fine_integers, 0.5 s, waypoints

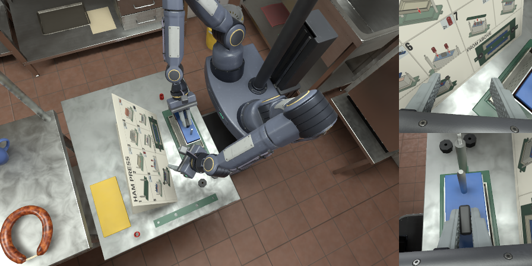R 345 51 137, 0 64 -77, 100 0 0, 14. L 449 191 187, 40 -51 -77, -79 -61 0, 66. Base. Camera 553 422 1102, -23 -30 -93, -91 40 10
34497,5096,13672,-18194,-18221,-6526,1381,44855,19135,18668,24255,-11876,8842,6598,0,0,0

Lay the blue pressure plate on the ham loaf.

34457,5066,12398,-18191,-18216,-6537,785,44847,19122,18675,24258,-11880,8840,6598,-12,3,-6
